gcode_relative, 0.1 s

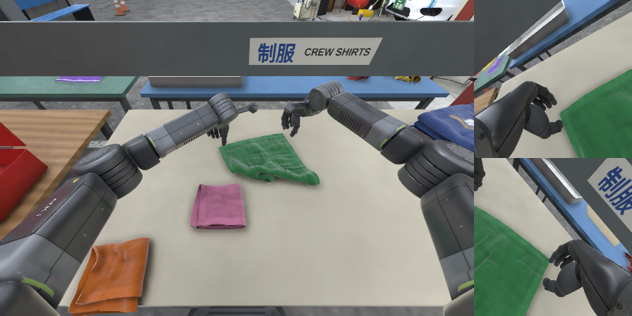R 674 -207 877, -3 -1 -100, 95 32 -3, 34, tips 15 22 124, 21 71 125, 4 72 125, -13 72 122, -28 74 109. L 637 58 864, -3 -1 -100, -94 -34 3, 34, tips 15 -22 124, 21 -71 125, 4 -72 125, -12 -72 121, -28 -75 109. Base. Head 0 45. Camera 105 -1 1355, 66 0 -75, 0 -100 0

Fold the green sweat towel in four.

T1 G91 G1 X12.5 Y5.7 Z-8.1
T2 G91 G1 X2.8 Y-2.5 Z-3.8 A-0.1 B0.1 C0.9 S34.9
